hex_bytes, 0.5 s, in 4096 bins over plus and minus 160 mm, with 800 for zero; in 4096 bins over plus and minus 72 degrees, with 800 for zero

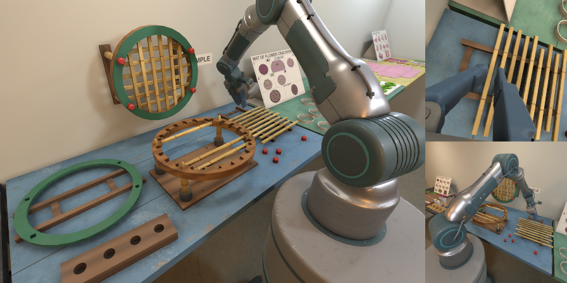R 156 429 1017, 37 87 33, 67 -1 -74, 18. Base. Camera 516, 0 54 84, 100 0 0

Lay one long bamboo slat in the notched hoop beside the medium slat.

7787F09EE800800800CDE800800800
